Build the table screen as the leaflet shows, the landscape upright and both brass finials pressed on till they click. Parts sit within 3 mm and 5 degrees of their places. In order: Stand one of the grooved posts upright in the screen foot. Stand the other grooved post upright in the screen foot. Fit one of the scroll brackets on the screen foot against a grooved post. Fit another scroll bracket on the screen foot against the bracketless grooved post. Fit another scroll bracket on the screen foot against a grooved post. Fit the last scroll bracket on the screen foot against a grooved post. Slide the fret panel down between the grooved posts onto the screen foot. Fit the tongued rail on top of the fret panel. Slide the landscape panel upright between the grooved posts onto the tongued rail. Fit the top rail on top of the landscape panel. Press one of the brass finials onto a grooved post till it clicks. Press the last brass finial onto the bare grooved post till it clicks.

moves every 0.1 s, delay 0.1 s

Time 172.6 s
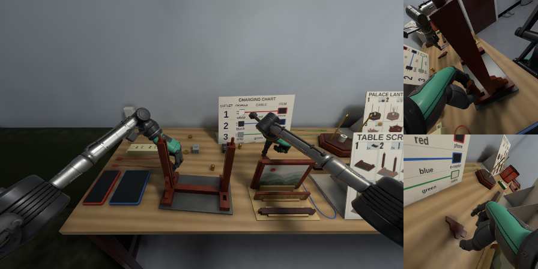C536 R581618371501600502594498535047t515504624i515589626m506543574r490540566l479539560e591568281 L470611345497598481400499508007t515465624i524444625m507444626r490458556l478458551e416570283 E500530

L500501496
L500502495500501500500
L500502495499502499500
L501501495
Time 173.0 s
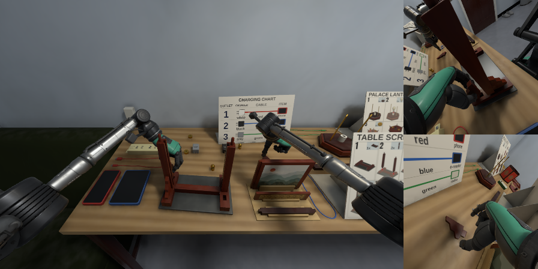C536 R581618371501600503594498535047t515504624i515589626m506543574r490540566l479539560e591568281 L470612343497598481400499510007t515465624i524444625m507444626r490458556l478458551e415571283 E500530

L501501495
L500502495500501500500
L500503496
L500502497
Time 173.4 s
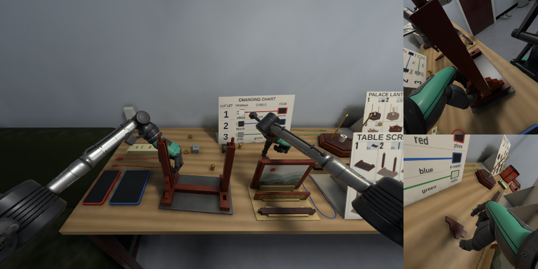C536 R581618371501600503594498535047t515504624i515589626m506543574r490540566l479539560e591568281 L470613342497598480401500511007t515465624i524444625m507444626r490458556l478458551e414572282 E500530

L500502499
L500502500
L501503500
L501504499
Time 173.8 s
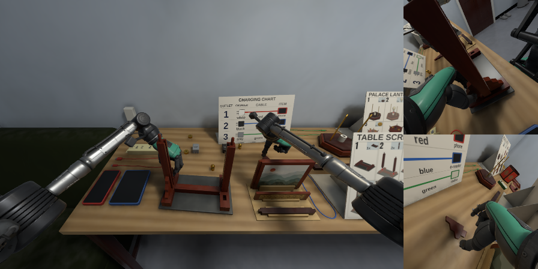C536 R581618371501600503594498535047t515504624i515589626m506543574r490540566l479539560e591568281 L470614341497598480401500511007t515465624i524444625m507444626r490458556l478458551e414573281 E500530

L500505499
L500505500
L500506500
L500505500
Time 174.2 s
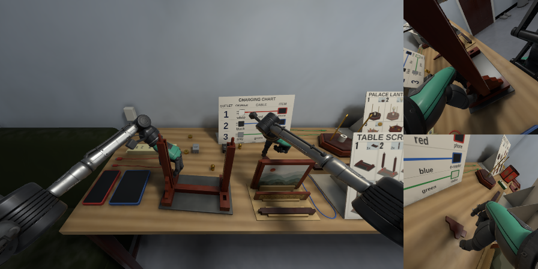C536 R581618371501600503594498535047t515504624i515589626m506543574r490540566l479539560e591568281 L470616341497598480401500511007t515465624i524443625m507444626r490458556l478458551e415574281 E500530

L500504500
L500504500
L500504499
L500503499
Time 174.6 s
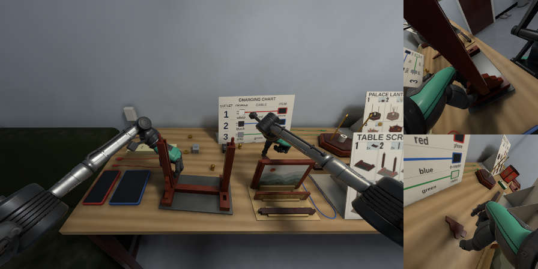C536 R581618371501600503594498535047t515504624i515589626m506543574r490540566l479539560e591568281 L470618341497598480401500511007t516465624i524443625m507444626r490458556l478458551e415574281 E500530

hold
hold
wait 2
L500499500t500490497i499505498m499505498r500499500
R500501499499500500500 Lt500499500i500501500m500501500r500500499
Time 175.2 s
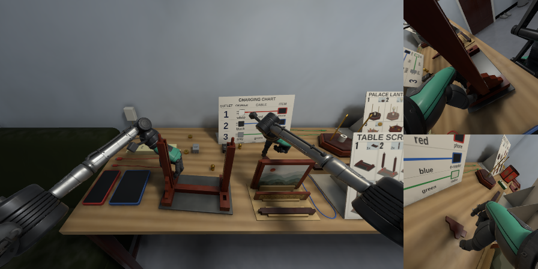C536 R581618371501600503594498535047t515504624i515589626m506543574r490540566l479539560e591568281 L470619341497598480401500511007t515465624i524443625m507444626r490458556l478458551e415574281 E500530

R499502499499500499500 L500497500t500501500i500499500m500499500r500501500
L500495500t500501500i500498500m500498500r500501500
R499502499499500499500 L500488501t500501500i500498500
R500503499 L501479502t500502500i500497500m500497500r500499500e499489505
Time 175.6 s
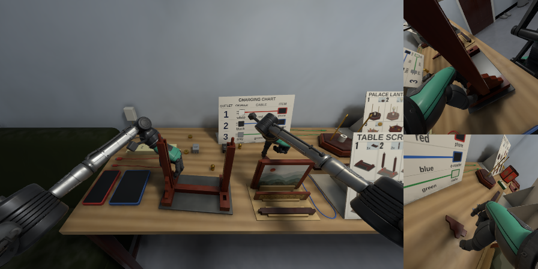C536 R581618370502600501594498535047t515504624i515589626m506543574r490540566l479539560e590568282 L470617341497598480401500511011t515468624i524442625m506442626r490459556l478458551e415574281 E500530

R499503499499500499500 L503465504500501499500t500508500i500492500m500490499r500500503l500501501e499485508
L507453505501501498500t500510500i500489500m500488499r500501504l500501503e501483510
R500501499 L515450503502501497500t500507500r500501507l500501503
L521451501503501496500l501502505
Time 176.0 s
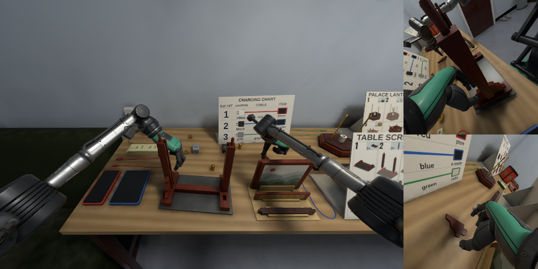C536 R581620370503600500594497535047t515504624i515589626m506543574r490540566l479539560e589569282 L473601343499598481401501512029t515476624i524433625m506432625r490459559l478459553e415567285 E500530

L521458498502501495500r500500504l500501503
L519465499502500495500r500500502l500500503
L514475499502500497500r500500502l500500502
L509483499501500498500l501501502
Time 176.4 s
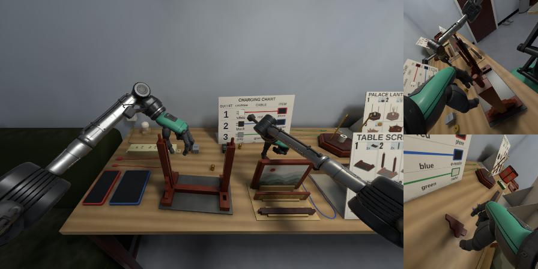C536 R581620370503600500594497535047t515504624i515589626m506543574r490540566l479539560e589569282 L482583343506599485401507513033t515477624i524430625m506429625r490460565l478460558e418563287 E500530

R500500500 L504491500l501500501
L502497500500500499500r500500501l501500501
Ll500500501
hold
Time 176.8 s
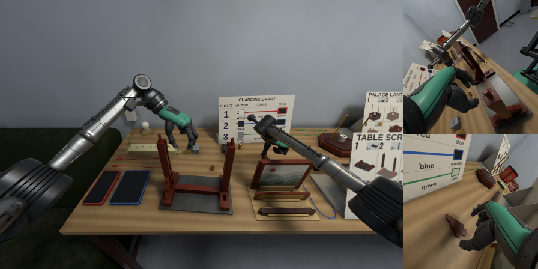C536 R581620370503600500594497535047t515504624i515589626m506543574r490540566l479539560e589569282 L483581343507599486401509513033t515477624i524430625m506429625r490460566l479461559e418563288 E500530

R500501500t500502500i500498500
R499506500t500505500i500496500
R499513500
R500520500t500504500i500496500
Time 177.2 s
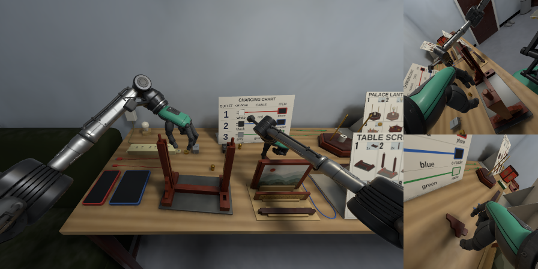C536 R581624370503600500594497535041t515509624i515585626m506543574r490540566l479539560e589570282 L483581343507599486401509513033t515477624i524430625m506429625r490460566l478461560e418563288 E500530

R500523500t500504500i500496500
R500520499499500499500t500504500i500496500
R500514500t500504500i500495500
R500507500500500500500t500503500i500495500
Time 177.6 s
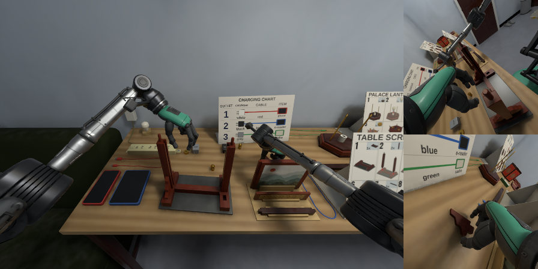C536 R581631370504600499594497535035t515512624i515581626m506543574r490540566l479539560e586572282 L483581343507599486401509513033t515477624i524430625m506429625r490460566l478461560e418563288 E500530

R500504500t500503500i500495500
Rt500503500i500495500
Rt500504500i500494500
Rt500504500i500494500
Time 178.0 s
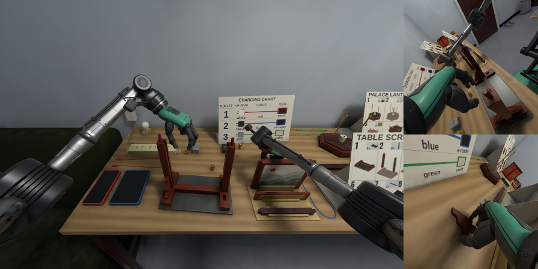C536 R581632370503600499594497535028t515516624i515575626m506543574r490540566l479539560e586573282 L483581343507599486401509513033t515477624i524430625m506429625r490460566l478461560e418563288 E500530

Rt500499500i500497500
Rt500505499i501494499l500500499
Rt501512498i502488497m500500497r500500497l500500498
Rt501518497i502485496l501500497
Rm500500497r500500497l501501497
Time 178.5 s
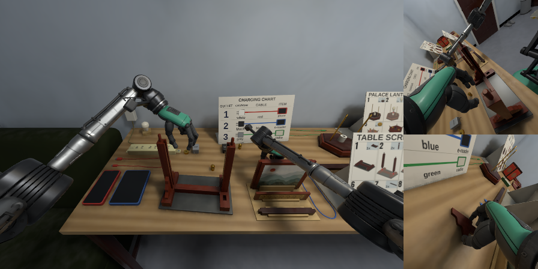C536 R581632370503600499594497535026t515517624i515572625m507543572r490540565l478539558e586573282 L483581343507599486401509513033t515477624i524430625m506429625r490460566l478461560e418563288 E500530

Rt501517497i501485497m500500497r500500497
Rm500500497r500500497l501501498
R500499500m500500497r500500497l500500498 L501499500
R500492499 L509495499502501498500
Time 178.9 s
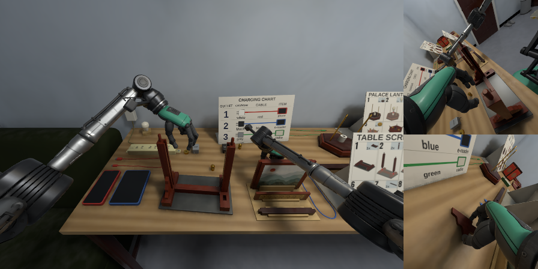C536 R581632370503600499594497535025t515518624i515572625m507543569r490540561l479540555e586573282 L483581343507599486401509513033t515477624i524430625m506429625r490460566l478461560e418563288 E500530

R500484499501500501500m500500497r500501497l500500498 L519491499503501496500
R500474498501500503500 L530485498504501493500
R499466496501499505500m500500497r500501498l500501498e517489496 L539480497506501491500
R497458493502498509500e522487493 L544479497507502490500
